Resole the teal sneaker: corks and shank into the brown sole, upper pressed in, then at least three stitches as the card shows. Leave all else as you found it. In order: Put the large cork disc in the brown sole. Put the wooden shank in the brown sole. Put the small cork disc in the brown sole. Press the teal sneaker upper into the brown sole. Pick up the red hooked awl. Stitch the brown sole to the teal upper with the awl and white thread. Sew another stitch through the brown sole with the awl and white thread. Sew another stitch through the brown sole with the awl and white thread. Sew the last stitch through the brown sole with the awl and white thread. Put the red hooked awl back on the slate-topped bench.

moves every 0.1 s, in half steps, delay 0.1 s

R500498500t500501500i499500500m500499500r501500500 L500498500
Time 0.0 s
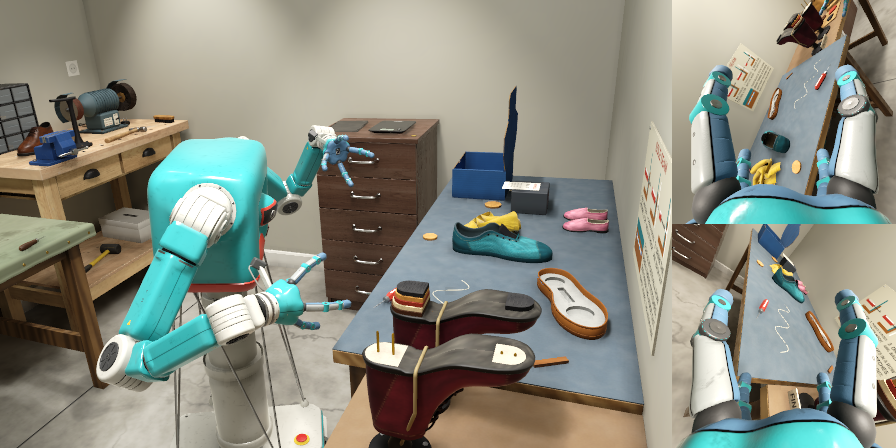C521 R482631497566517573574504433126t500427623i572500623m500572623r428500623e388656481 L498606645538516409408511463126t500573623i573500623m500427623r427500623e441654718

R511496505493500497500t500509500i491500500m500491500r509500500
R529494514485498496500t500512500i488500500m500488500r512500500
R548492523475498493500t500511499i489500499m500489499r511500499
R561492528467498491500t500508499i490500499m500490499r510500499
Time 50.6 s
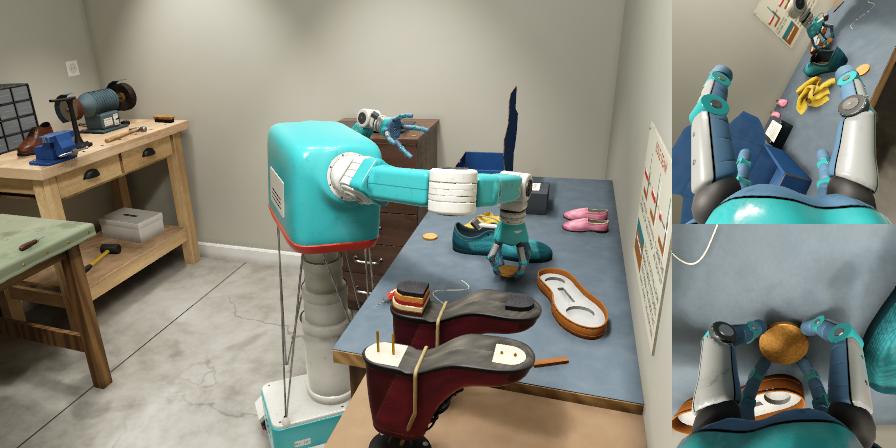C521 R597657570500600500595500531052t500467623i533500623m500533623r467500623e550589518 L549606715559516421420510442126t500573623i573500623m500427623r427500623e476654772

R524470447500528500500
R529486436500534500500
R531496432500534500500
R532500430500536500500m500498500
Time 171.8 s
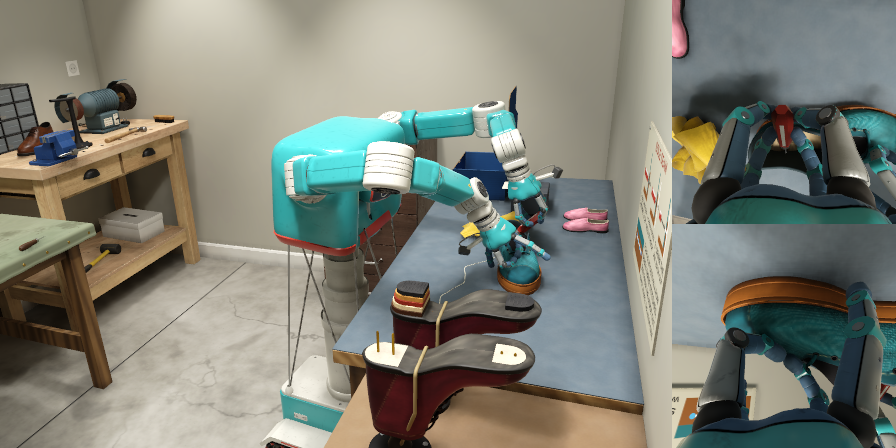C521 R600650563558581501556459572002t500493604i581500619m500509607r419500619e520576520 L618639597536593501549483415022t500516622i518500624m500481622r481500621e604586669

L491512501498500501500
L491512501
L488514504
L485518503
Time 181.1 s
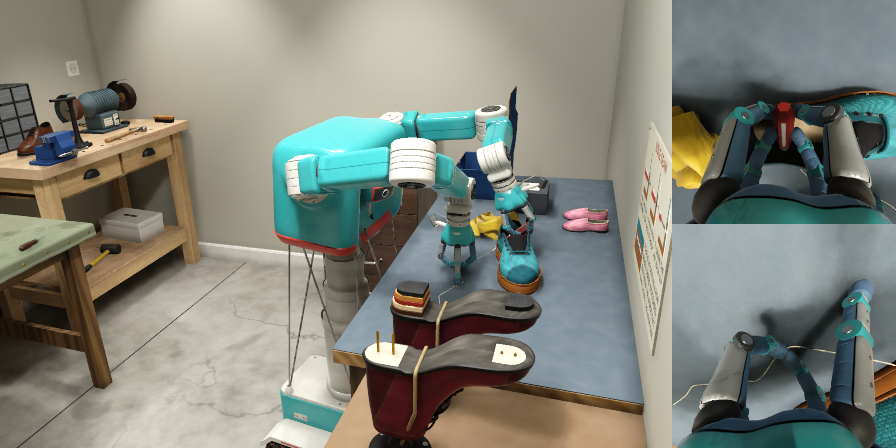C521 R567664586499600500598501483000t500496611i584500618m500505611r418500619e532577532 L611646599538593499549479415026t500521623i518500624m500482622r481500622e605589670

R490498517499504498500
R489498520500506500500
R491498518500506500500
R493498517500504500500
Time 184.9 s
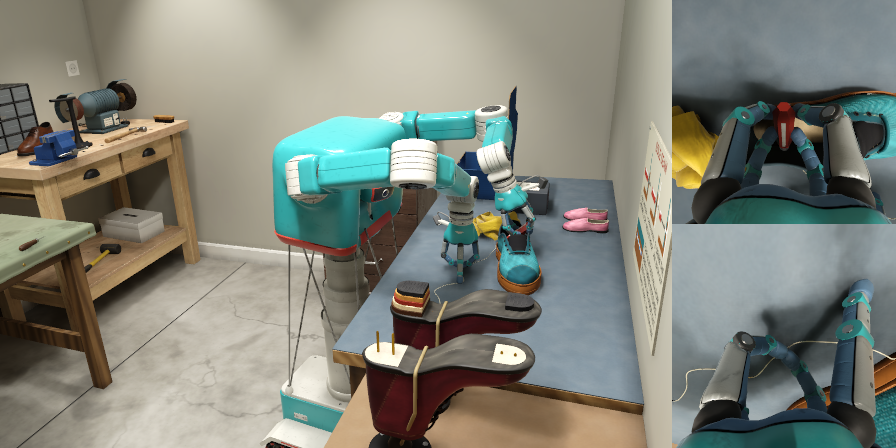C521 R569663585500600500598500482000t500496611i584500618m500505611r418500619e532578532 L611646599538593499549479415026t500521623i518500624m500482622r481500622e605589670

R502496496500498500500
hold
hold
hold
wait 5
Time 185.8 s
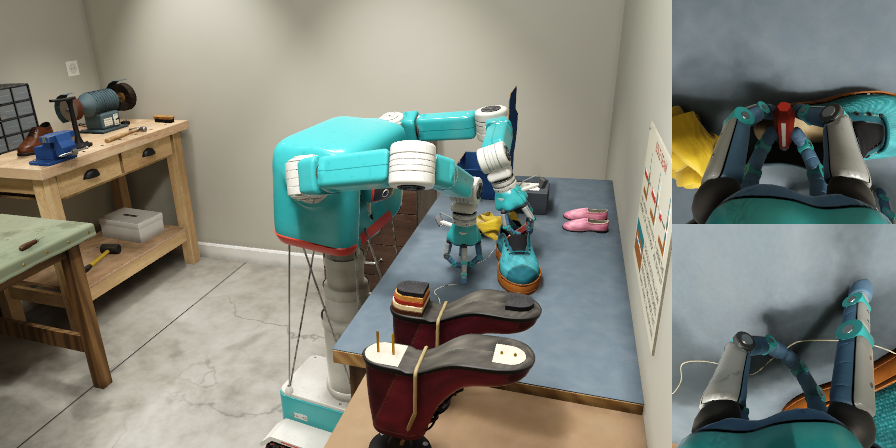C521 R570663584499600500599501484000t500496611i584500618m500505611r418500619e532578531 L611646599538593499549479415026t500521623i518500624m500482622r481500622e605589670

hold
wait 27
R505496494498496487500e492486496
R510494486498494472500
R514492481499492464500
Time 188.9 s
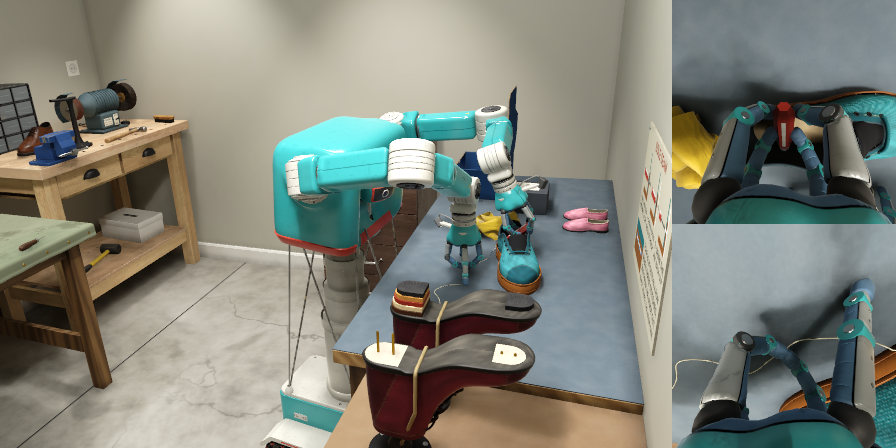C521 R572663582506600499599494486000t500496611i585500618m500505611r418500619e531577531 L611646599538593499549479415026t500521623i518500624m500482622r481500622e605589670

R515492480500490461500
R516492481500490461500
R517492483498492462500
R522494482498492465500
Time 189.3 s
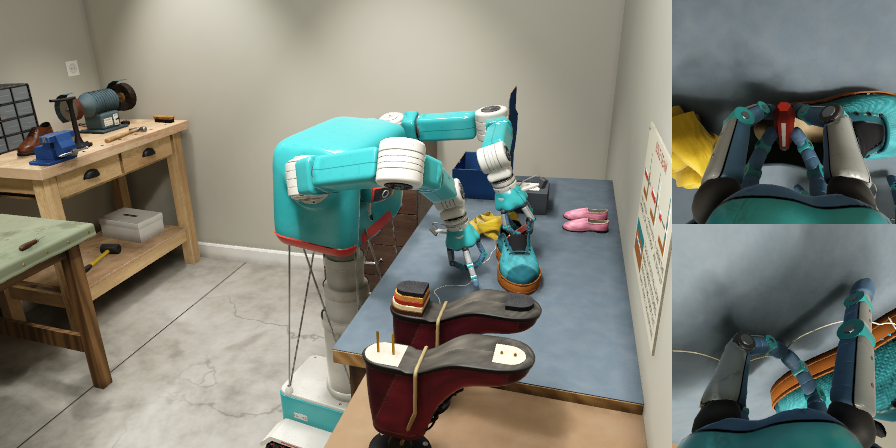C521 R576662578534594500594466493000t500496611i585500617m500505611r418500619e525575525 L611646599538593499549479415026t500521623i518500624m500482622r481500622e605589670

R525492483497492471500
R523492484496492481500
R521494485496492491500e496496498
R513496486
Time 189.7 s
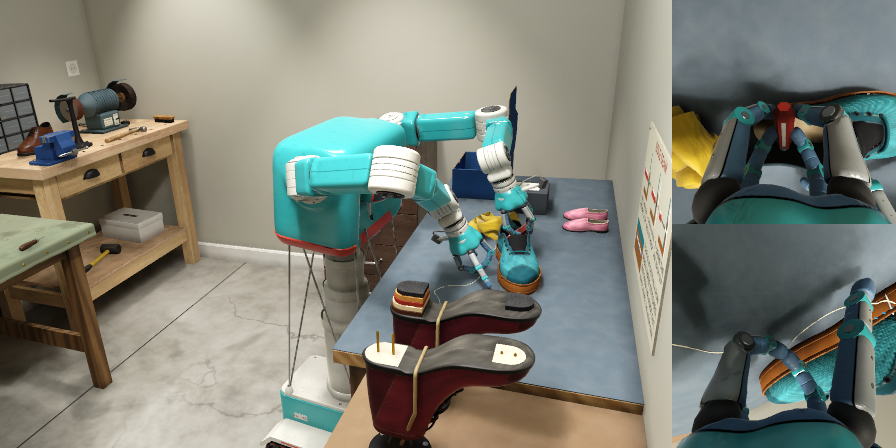C521 R581661574550587500587450499000t500496611i585500617m500505611r418500619e522578521 L611646599538593499549479415026t500521623i518500624m500482622r481500622e605589670

R502496489
hold
hold
hold
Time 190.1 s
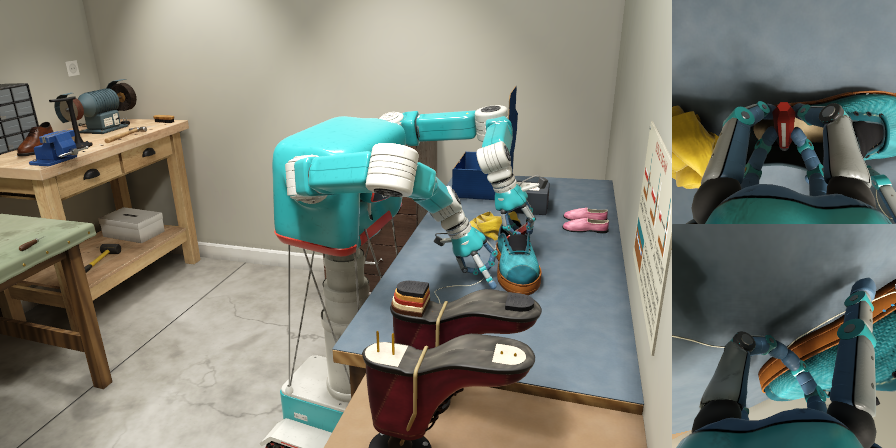C521 R582660572550586500586450500000t500496611i585500617m500505611r418500619e521577521 L611646599538593499549479415026t500521623i518500624m500482622r481500622e605589670

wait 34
Ri503500498
Rt500499499i504500497m500499498r495500497
Rt500494500i506500495m500505500r490500493
Rt500492500i504500497m500508500r489500492
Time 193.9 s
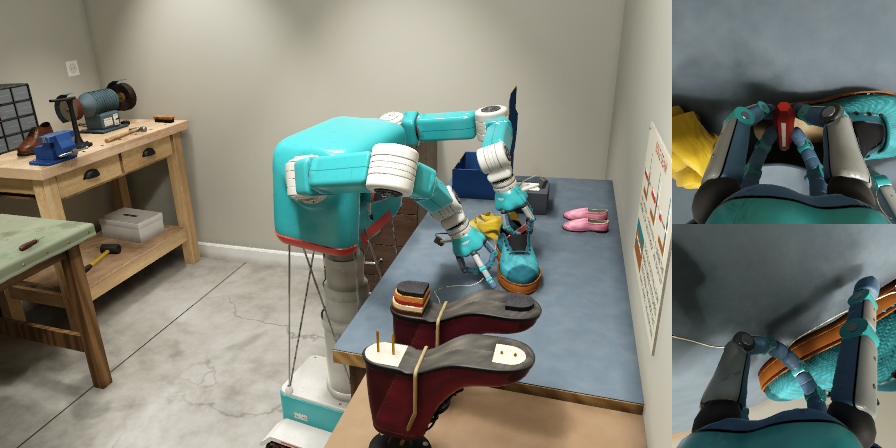C521 R582660572550586500586450500000t500495611i587500616m500505611r418500618e521577521 L611646599538592499549479415026t500521623i518500624m500482622r481500622e605589670

Ri504500497m500507501r491500493
Ri504500497
Ri503500497r497500498
Ri503500497r498500499
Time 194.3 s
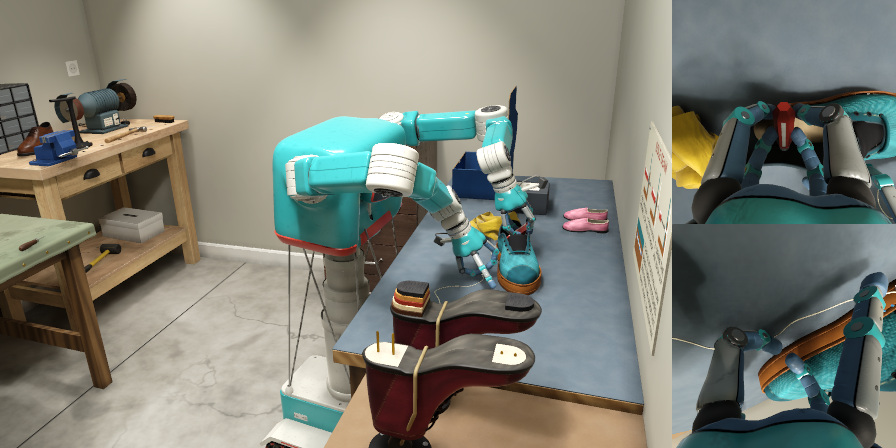C521 R582660572550586500586450500011t500488611i591500613m500512611r407500611e521577521 L611646599538592499549479415026t500521623i518500624m500482622r481500622e605589670

Ri503500497r498500499
Ri507500494
R497494499
R493482497i505500495
R491470494498496501500i501500499
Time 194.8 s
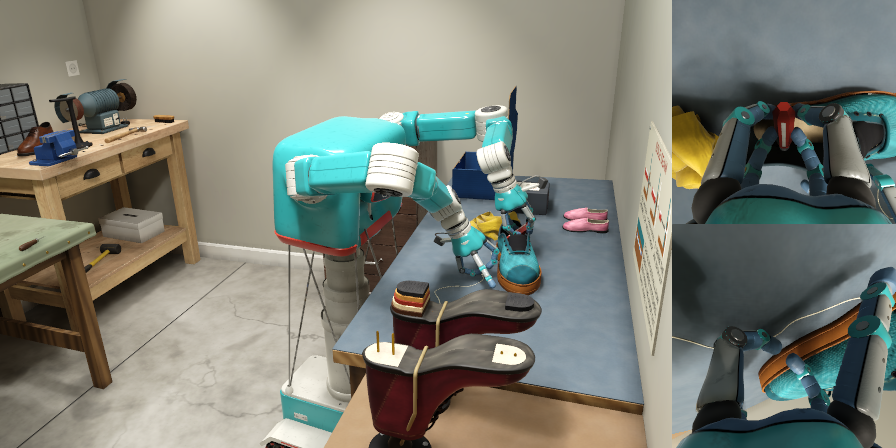C521 R582660572550586500586450500012t500487611i596500609m500513611r404500609e521577521 L611646599538593499549479415026t500521623i518500624m500482622r481500622e605589670

R493460493493488500500
R502456492486478497500
R513450486479468495500
R526448482475458495500
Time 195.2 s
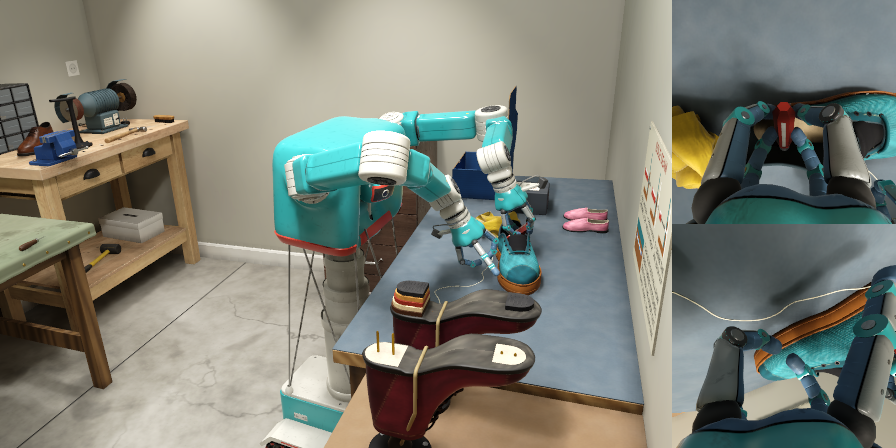C521 R582652570551586500585449514012t500487611i596500609m500513611r404500609e517571520 L611646599538592499549479415026t500521623i518500624m500482622r481500622e605589670

R537458479472454495500
R547478480474454494500e506480515
R555504484474454494500e524496520
R556522490474456494500
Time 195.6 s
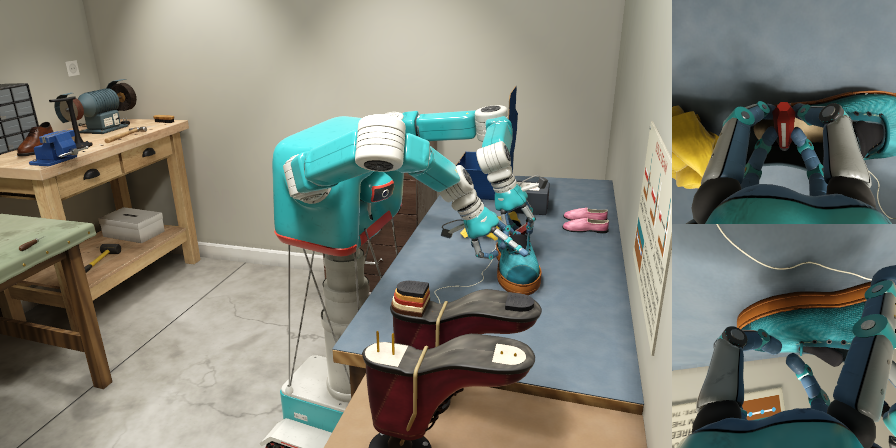C521 R591645566555584501572452551012t500487611i596500609m500513611r404500609e516564522 L611646599538592499549479415026t500521623i518500624m500482622r481500622e605589670

R545532495479466495500
R529530497486478497500
R514524500493488497500
R508528502t500496505
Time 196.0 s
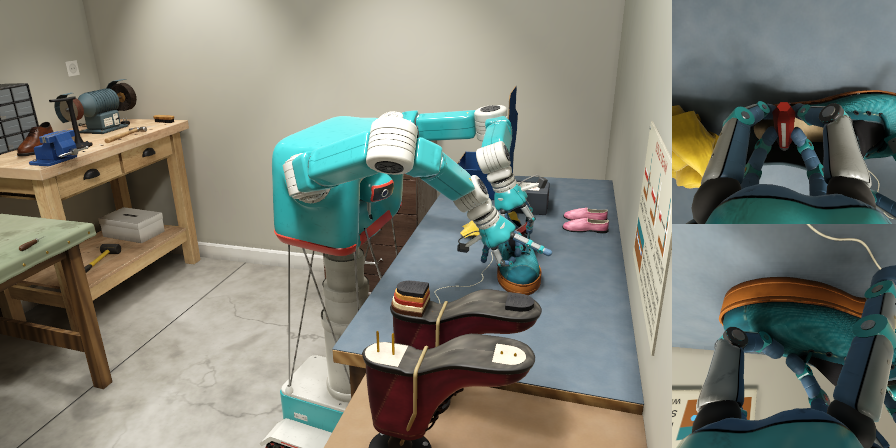C521 R599650564557582502557459571008t500491606i596500609m500512610r404500609e522566526 L610646599538592499549479415026t500521623i518500624m500482622r481500622e605588670

R506534501501500502500t500494506m500501501
R504540502t500496505i498500501m500498500r501500501
Rt500497505i495500504m500496499r504500503
Ri495500504r505500505
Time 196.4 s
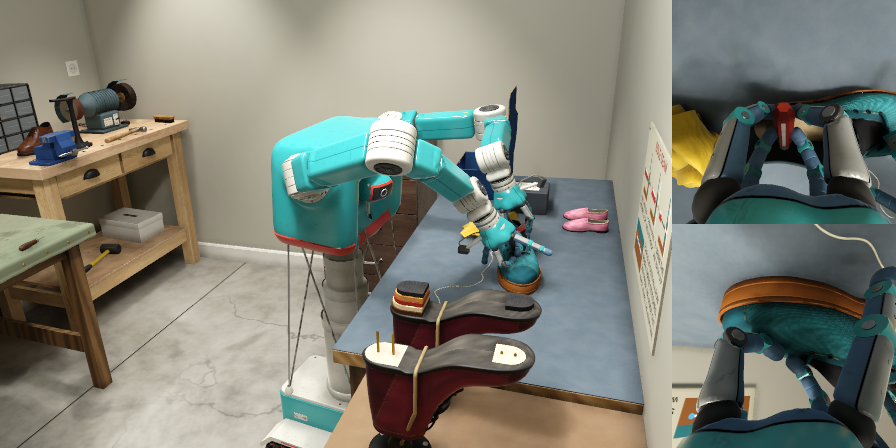C521 R600650564558581502556459572007t500491605i594500610m500512609r404500609e522567526 L610645599539592499549478416026t500521623i518500624m500482622r481500622e605588670

R505540504i495500504r505500504
Ri495500504r505500504
Ri494500504r505500504
R505538504 L504498499
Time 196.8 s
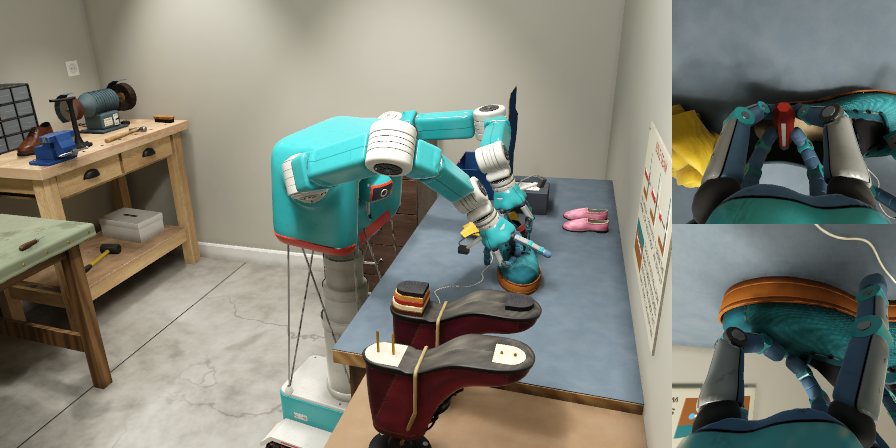C521 R600650564558581501556459572007t500492605i589500614m500512609r411500614e522567526 L610645599539592499549478416026t500521623i518500624m500482622r481500622e605589670

R505536504i495500503 L511492498
R505534504i495500503r500500499 L517486496
L521482495
Rt500496505r500500499 L525478495
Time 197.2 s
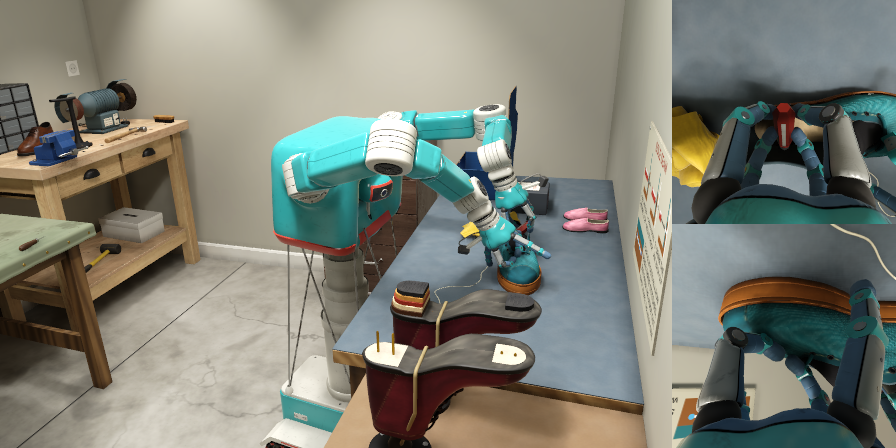C521 R600650564558582501556459572006t500492604i583500618m500512608r414500616e522567526 L611644599538593499549479415026t500521623i518500624m500482622r481500622e605588670

Rr505500503 L527476493
L527476493
L524478493
L524478493
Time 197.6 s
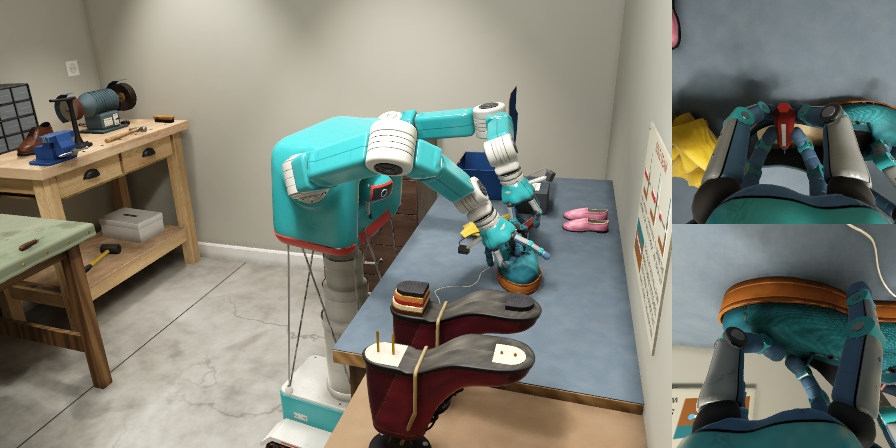C521 R600650564558581501556459572006t500491604i581500619m500511608r417500618e522567526 L615641598538593499549479415026t500521623i518500624m500482622r481500622e605587670

L525478495
L521484495
hold
hold
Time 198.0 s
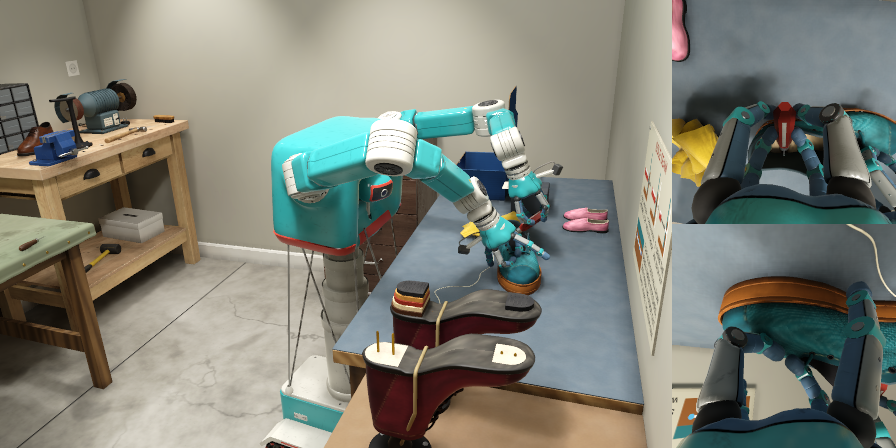C521 R600650564558581501556459572006t500491604i581500619m500511608r419500619e522567526 L619637597538592499549479415026t500521623i518500624m500482622r481500622e604585670

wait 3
L506502498
hold
hold
L501502504496494498500
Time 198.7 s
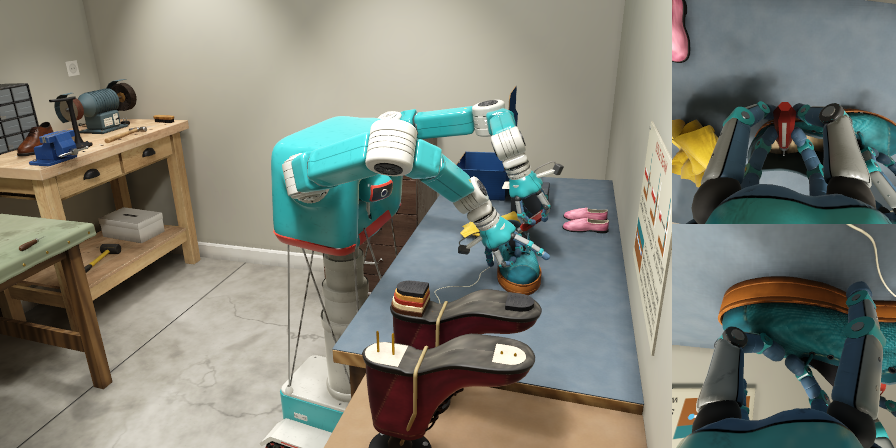C521 R600650564558581501556459572006t500491604i581500619m500511608r419500619e522567526 L619637597538592499549479415026t500521623i518500624m500482622r481500622e604585669

L495504511493486493500
L494506512492482491500
L494506512490482492500
L493508507494488495500
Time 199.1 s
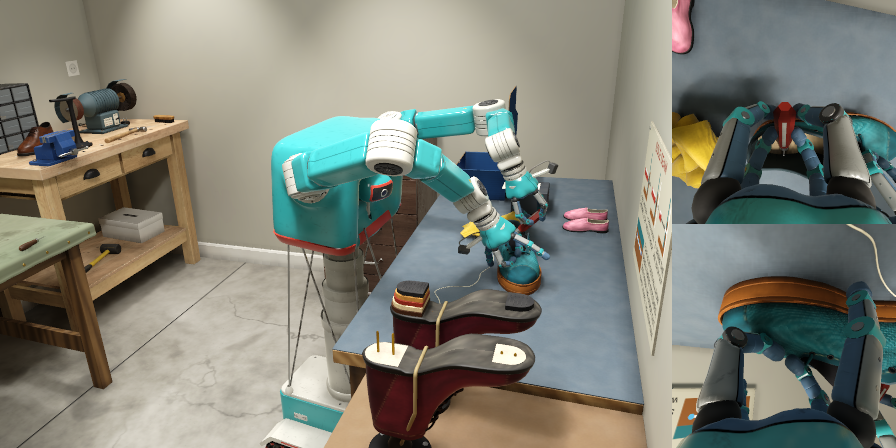C521 R600650564558581501556459572006t500491604i581500619m500511608r419500619e522567526 L618637598542591498555473421026t500521623i518500624m500482622r481500622e605585671

L492512503
L491512501
L491512501
L493514500
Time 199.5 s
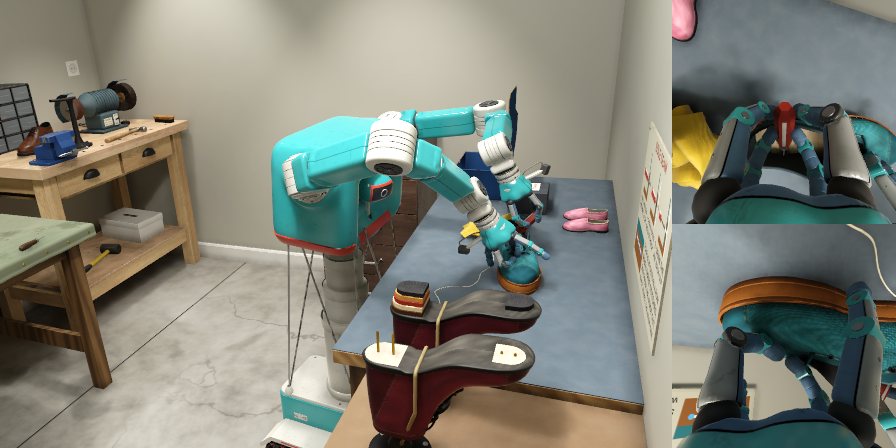C521 R600650564558581502556459572006t500491604i581500619m500511608r419500619e522567526 L615639600545589498558469425026t500521623i518500624m500482622r481500622e606585672

L490518500499500503500t500498500
L486520500t500496500
L483524500t500495500
L480526499t500495499
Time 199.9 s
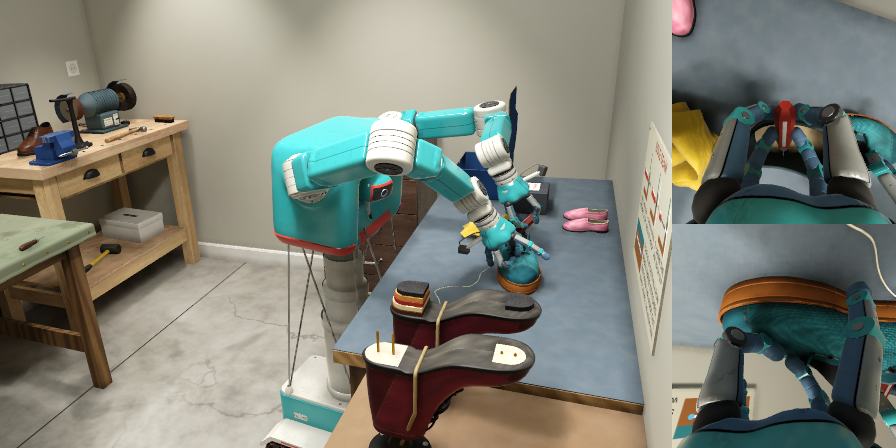C521 R600650564558582501556459572006t500491604i581500619m500511608r419500619e522567526 L614640600546589497558468426025t500521624i518500624m500482622r481500622e606586672

L477528499502502503500t500495498
L476526500503502501500t500495497
L478524500503502501500
L486518500
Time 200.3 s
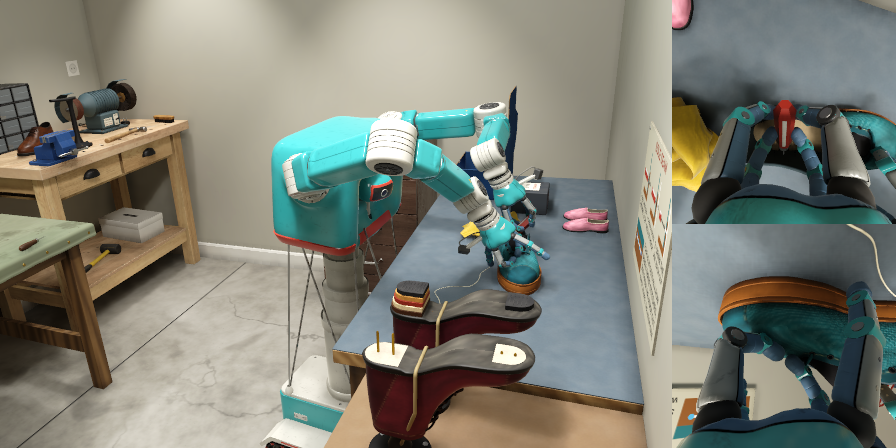C521 R600650564558582501556459572006t500491604i581500619m500511608r419500619e522567526 L611643600547588498558467425024t500519624i518500624m500482622r481500622e605587671

L497506499500500500500
hold
hold
L499506498
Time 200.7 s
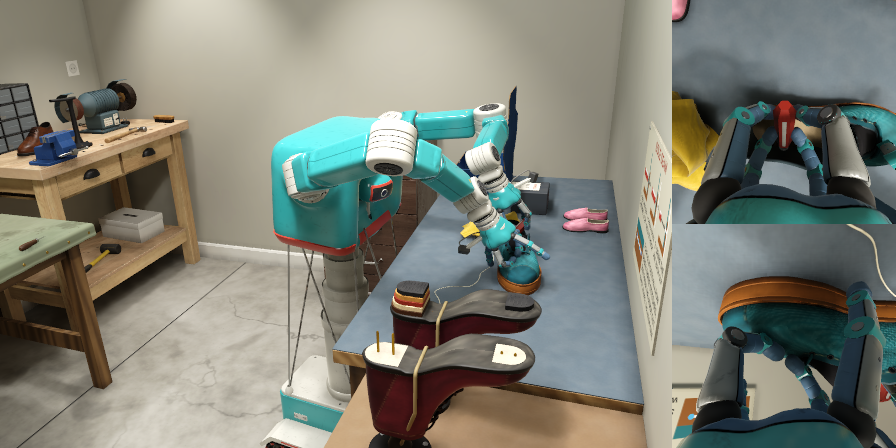C521 R600650564558581501556459572006t500491604i581500619m500511608r419500619e522567526 L609644600547588498557467425024t500519623i518500624m500482622r481500622e605588670

L499508498
L499508498
L499508498
hold
hold
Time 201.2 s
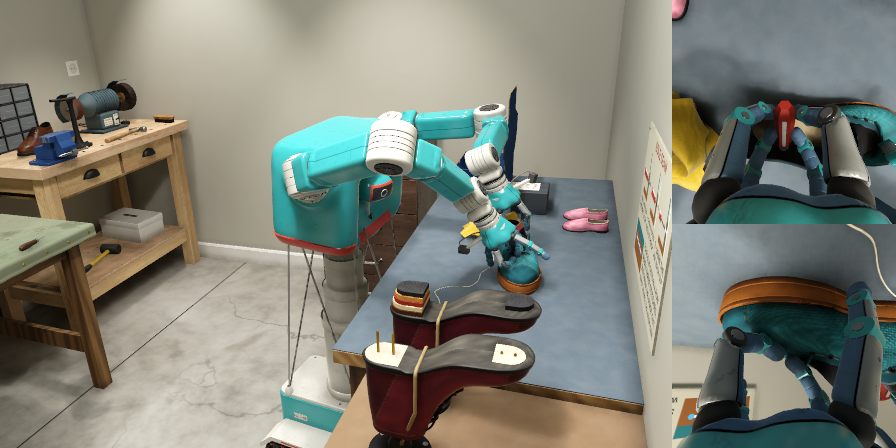C521 R600650564558581501556459572006t500491604i581500619m500511608r419500619e522567526 L609645600547588498557467425024t500519623i518500624m500482622r481500622e605588670

hold
R502508503i501500499m500498501r499500499
R499486503501502502500t500495506i507500496m500500502r493500496
R493468500504510502500t500494506i513500491m500503502r488500492e489474505
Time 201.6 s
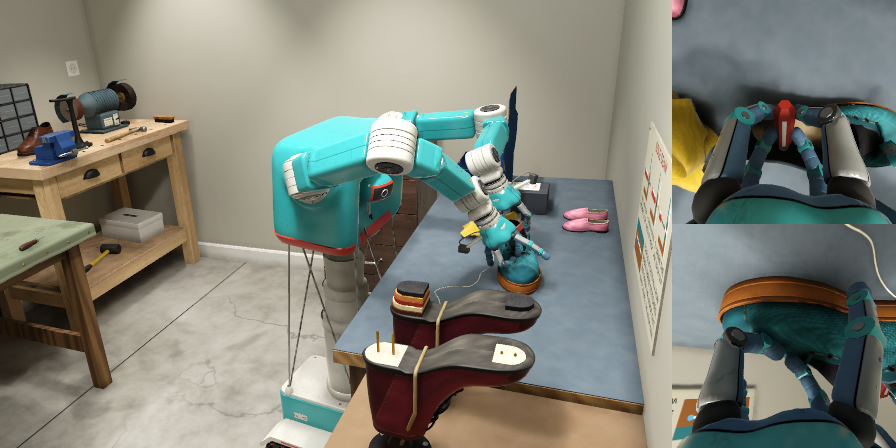C521 R600650564557582502556459572006t500491606i582500619m500510609r418500619e522567526 L610645600547588498558467425024t500519623i518500624m500482622r481500622e605588670

R481458501511522505500i513500491m500505502r488500491
R474472501518532509500i509500493r491500493
R473494499522538511500
R473506499524540513500
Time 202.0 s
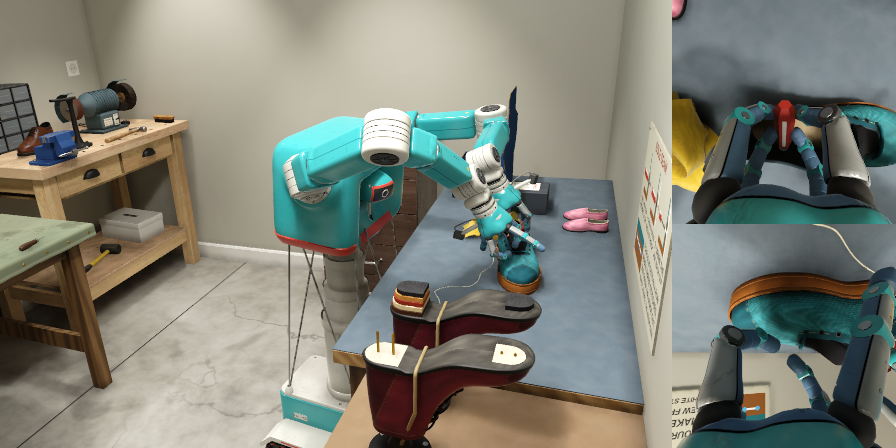C521 R596644565553585500570456556016t500485611i596500609m500515611r405500609e519562526 L609645600547588498558468425024t500519623i518500624m500482622r481500622e605588670

R472506502522540514500
R472504502520540515500
R471506500518542519500e501498502
R473506499516542520500e503496505
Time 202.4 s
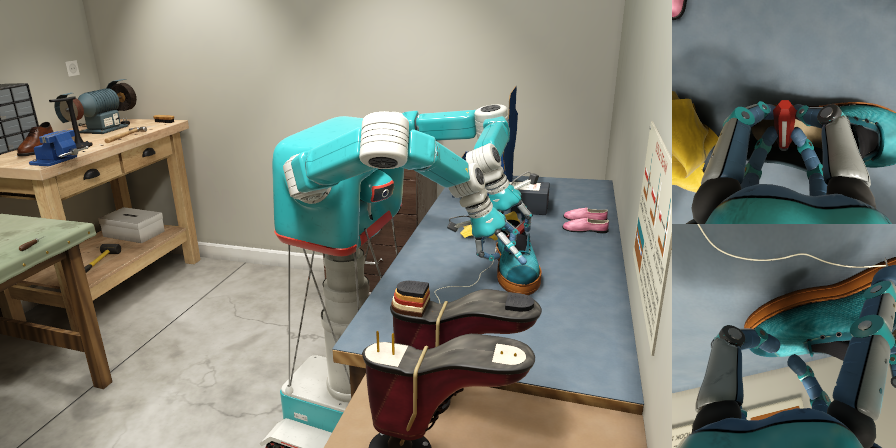C521 R590646565543590500587458525016t500485611i596500608m500515611r403500608e518563524 L609645600547588498558468425024t500519623i518500624m500482622r481500622e605588670

R474506501516540520500e505502504
R471508500513540523500e505502504
R470508499510540525500e509502506
R471508500507540524500e510500508
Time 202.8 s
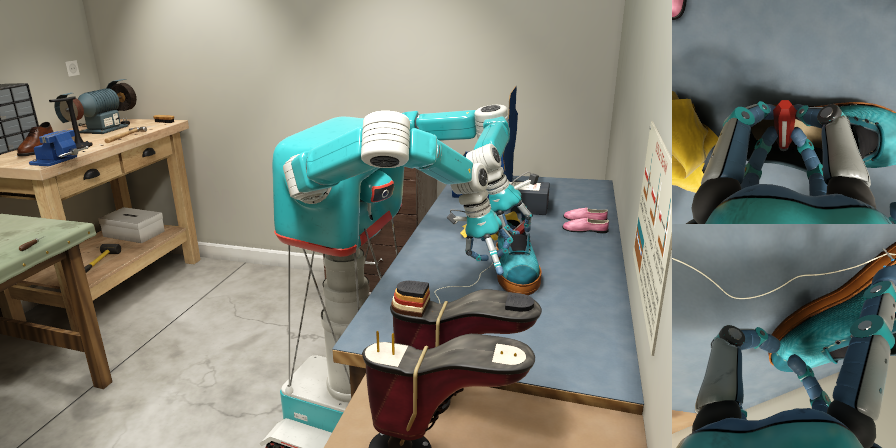C521 R584648564528596500596472492016t500485611i596500608m500515611r404500608e518563525 L609645600547588498558468425024t500519623i518500624m500482622r481500622e605588670

R471508500507540524500
R470510502505542525500
R471510500504540524500
R476508500502534520500
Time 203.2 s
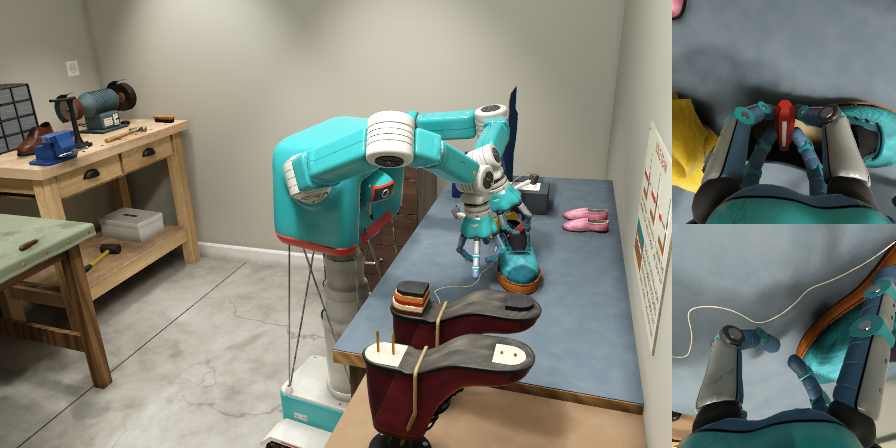C521 R577650565509600499592491462016t500485611i596500608m500515611r404500608e521563527 L610645600547588498558468425024t500519623i518500624m500482622r481500622e605588670

R480506499501526516500
R488502501501514509500
R496500501499504503500
hold
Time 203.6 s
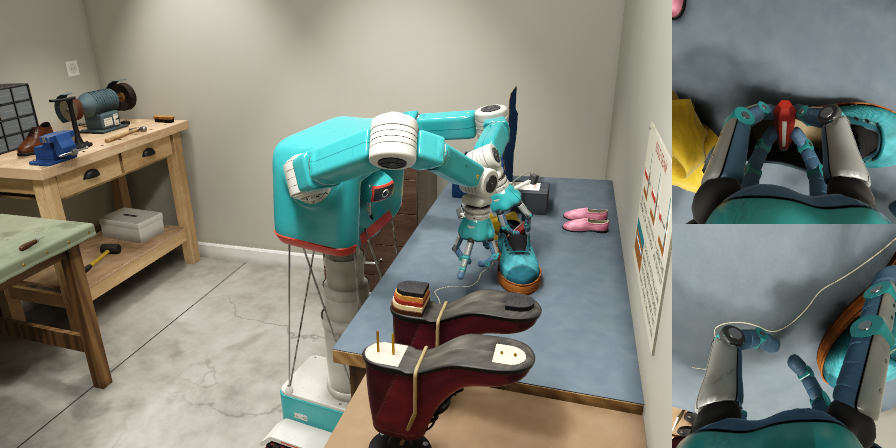C521 R574652565499600500585501448016t500485611i596500608m500515611r404500608e522564528 L610645600547588498558468425024t500519623i518500624m500482622r481500622e605588670

hold
R497520499502500499500
R497542499
R497552499e517524503
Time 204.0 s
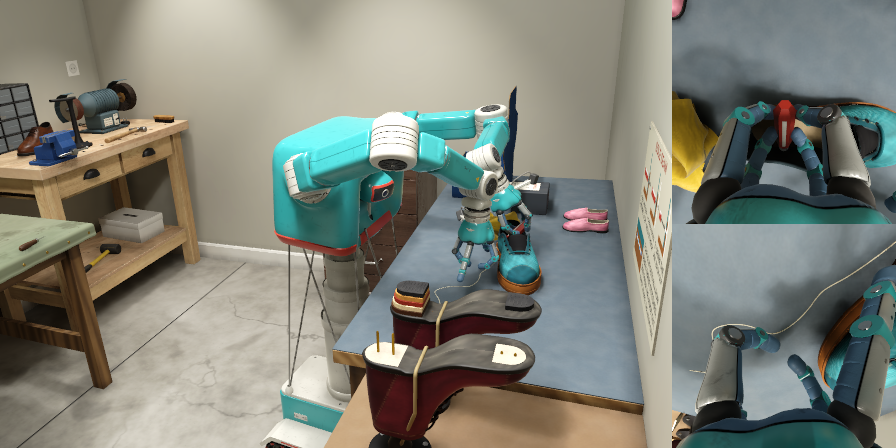C521 R574655565500600500585500448016t500485611i596500608m500515611r404500608e523565527 L609645600547588498558468425024t500519623i518500624m500482622r481500622e605588670

R500548500
R498534501
R497522499
R498508501
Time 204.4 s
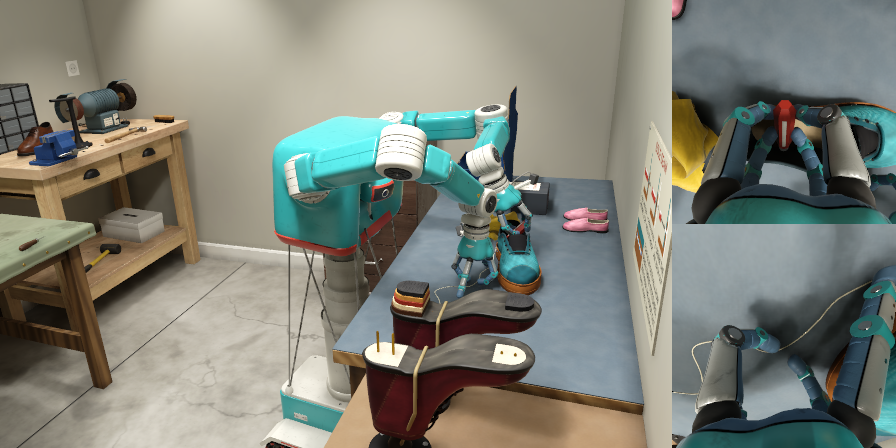C521 R574665564500600500585500448016t500485611i596500608m500515611r404500608e526570528 L610645600547588498558468425024t500519623i518500624m500482622r481500622e605588670

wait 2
R500498500
hold
R498500501
hold
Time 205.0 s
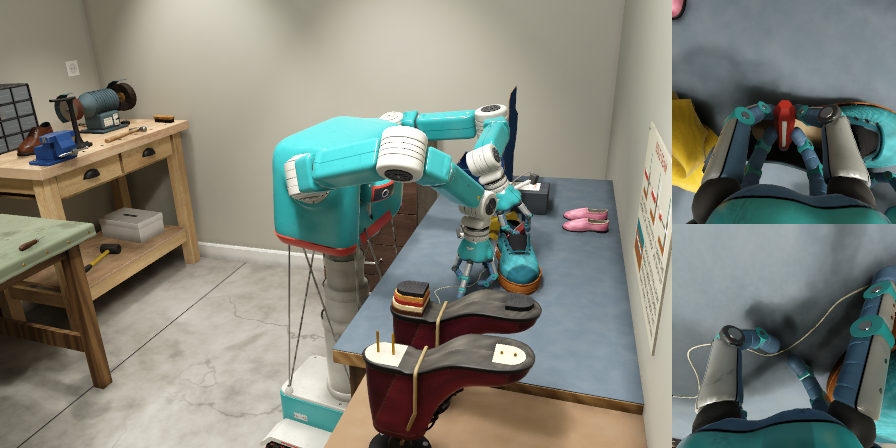C521 R574666564500600500585500448016t500485611i596500608m500515611r404500608e526571528 L610645600547588498558468425024t500519623i518500624m500482622r481500622e605588670

R498502501
hold
R498502501
Rt500499501
Rm500501501
hold
Rt500503501m500497501
Rt500504501m500496501
R497504499t500504501
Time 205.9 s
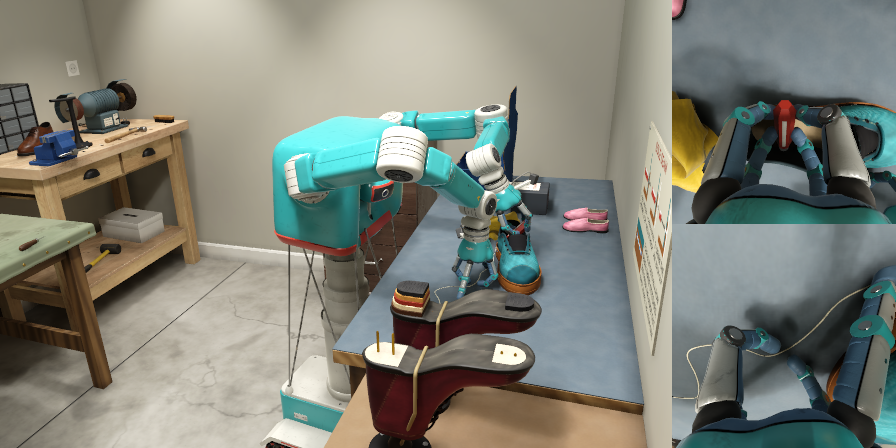C521 R574666565500600500585500448013t500487611i596500608m500514611r404500608e527572528 L609645600547588498558468425024t500519623i518500624m500482622r481500622e605588670

Rt500504500m500496500
R497504499t500504501m500496501
Rt500504501m500496501
R497504499t500504501m500496501
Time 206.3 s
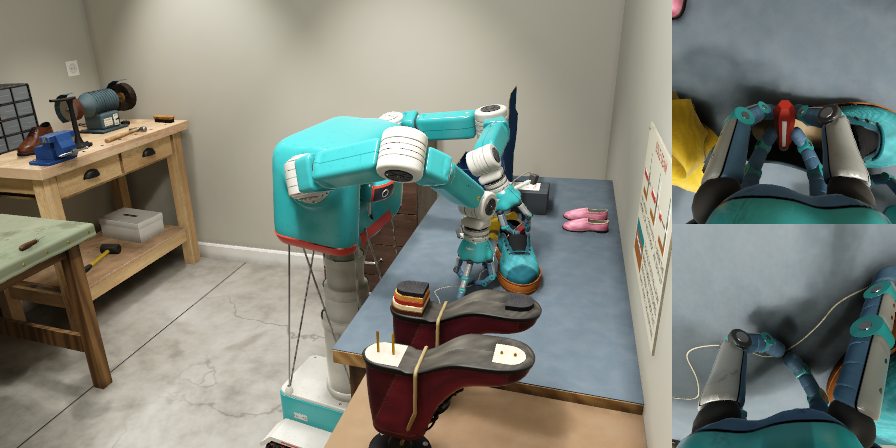C521 R574666565500600500585500448002t500493610i596500608m500508610r404500608e527572528 L609645600547588498558468425024t500519623i518500624m500482622r481500622e605588670

Rt500504501m500496501
Rt500504501m500496501
Rt500504501m500495502
Rt500501500m500499500
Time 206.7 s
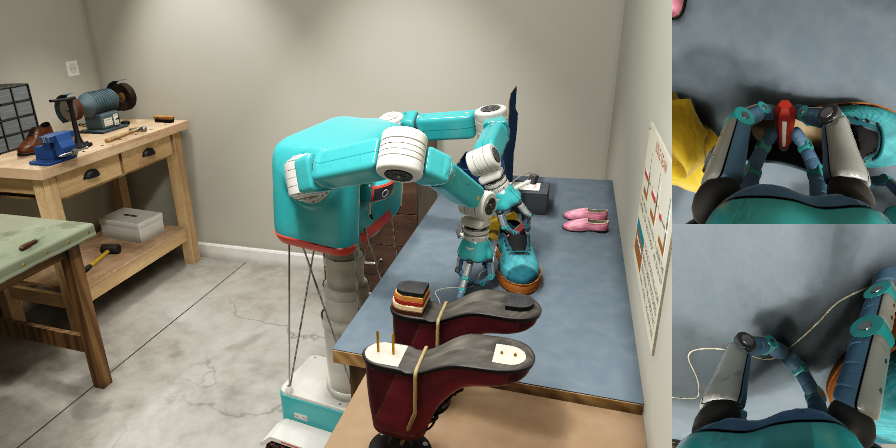C521 R574665565500600500585500448000t500496611i596500608m500506611r404500608e527571528 L609645600547588498558468425024t500519623i518500624m500482622r481500622e605588670

Rt500503497i498500501m500495496r502500501
R497508499500500500500t500505496i496500504m500494495r504500504
Ri495500505r505500504
Rt500504498i495500504r505500504
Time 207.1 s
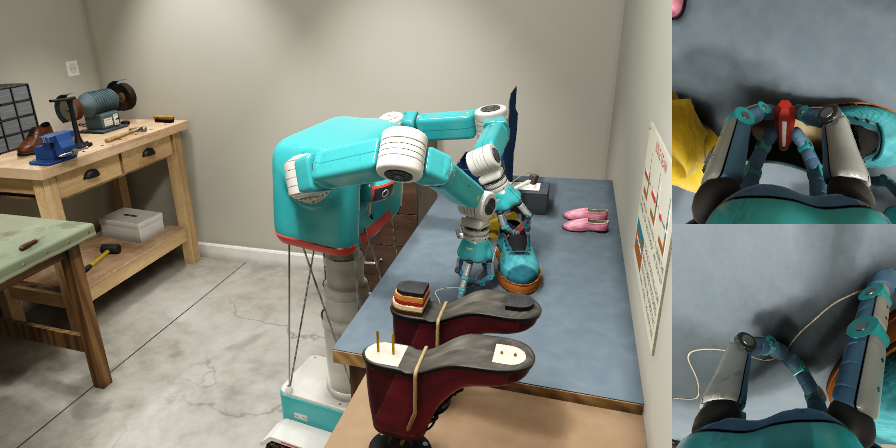C521 R574666565500600500585500448000t500497611i594500611m500505610r406500611e527572528 L609645600547588498558468425024t500519623i518500624m500482622r481500622e605588670

Ri495500504m500494497r505500504
R497500499i495500504r505500504
R496492501r505500504
R485488510497496495500r505500504
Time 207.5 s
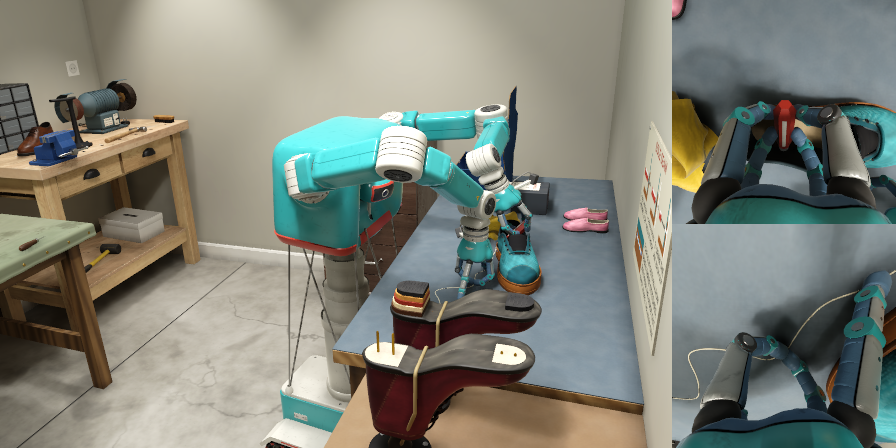C521 R574665565501600501585500448000t500497611i592500613m500505611r409500613e526571528 L610645600547588498558468425024t500519623i518500624m500482622r481500622e605588670

R472490522494490487500i497500502r504500503
R464492532492484481500r502500501
R462494536492482478500r500500499
R461496539492480478500r501500500e503470522
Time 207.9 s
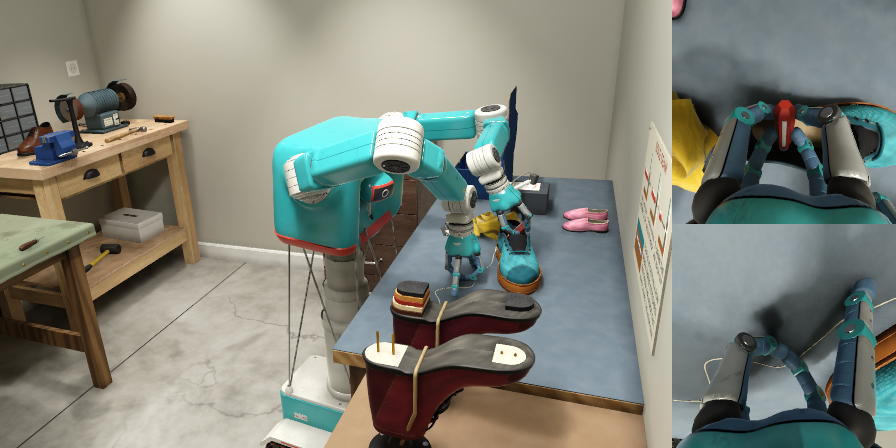C521 R568664570511599496589489455000t500497612i585500617m500505611r414500617e525567529 L609645600547588498558468425024t500519623i518500624m500482622r481500622e605588670

R461498539492480478500r503500502e509480523
R463498542491480480500t500503498m500495497r505500503
R467498540491482480500t500502498i505500497m500496497r502500501
R474498533493486486500i505500496r500500499
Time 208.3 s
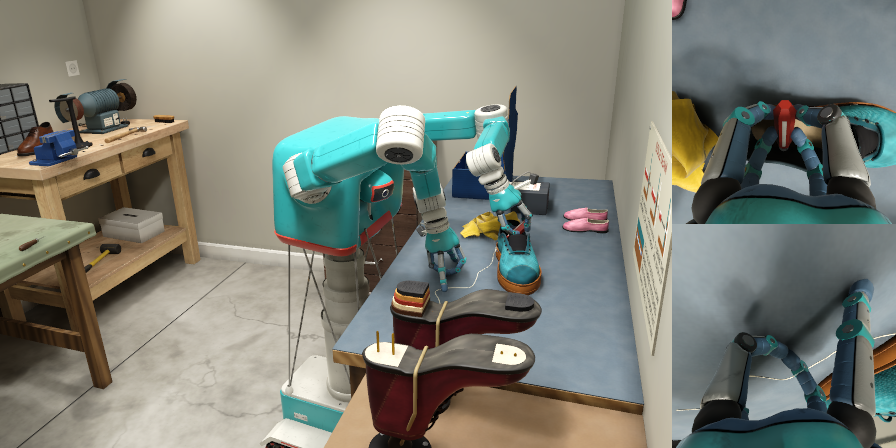C521 R561664578527596492591472470000t500496612i584500618m500506612r417500618e527563533 L609645600547588498558468425024t500519623i518500624m500482622r481500622e605588670

R481498522496492491500i505500496r498500499
R485498513
R487498506t500502498i499500501m500497498r498500499
R492498503t500504497i497500502m500495496
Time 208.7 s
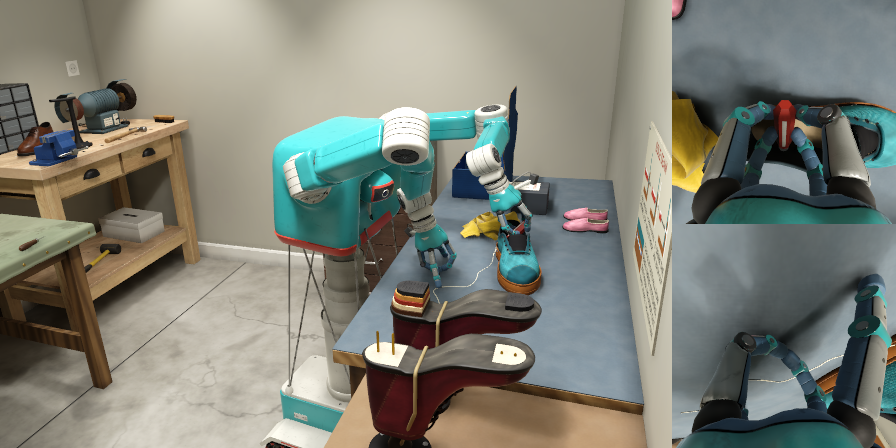C521 R557664583533594491591466476000t500496612i589500614m500505611r415500617e529564536 L610645600547588498558468425024t500519623i518500624m500482622r481500622e605588670

Rr502500501
Rm500494496r503500502
Rt500503498i497500502m500496498r503500502
Rt500502498i498500501m500497498r501500501
R505484494t500499498i501500500m500499498r498500498
R517468486t500493499i507500495m500505499r492500495e479466498
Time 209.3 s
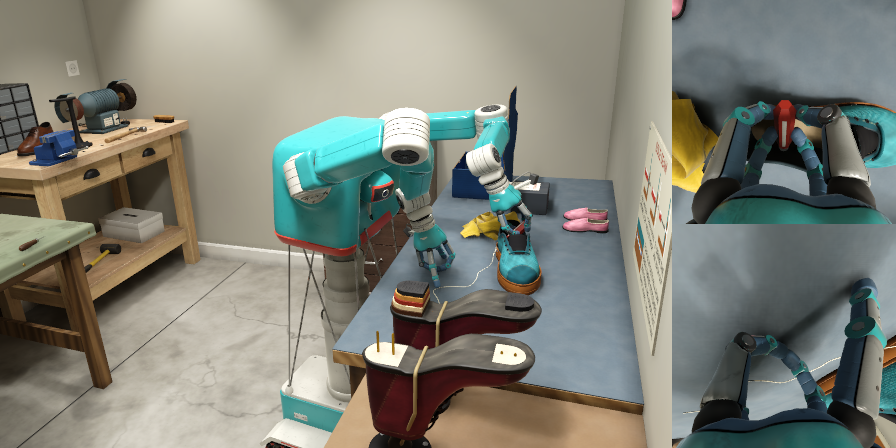C521 R556664583533594491591466476000t500496611i584500617m500506611r417500618e530564536 L610645600547588498558468425024t500519623i518500624m500482622r481500622e605588670

R531466474502508511500t500489500i509500493m500510500r489500492e474462498
R544476462507520524500t500490501i508500493m500510501r489500492
R554482458510526529500i508500493r495500496
R555484457513526530500i508500493
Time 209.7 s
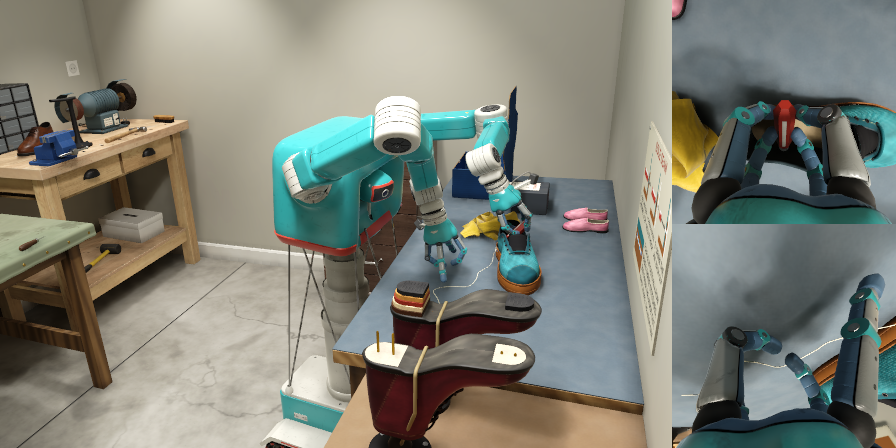C521 R563659577524597492591474469013t500486611i590500614m500513611r407500612e525558535 L609645600547588498558468425024t500519623i518500624m500482622r481500622e605588670

R550486460512524528500m500501500r498500498
R544488465510520525500i503500497
R527492479507512517500t500501500i502500498m500499500
Ri502500498r498500498
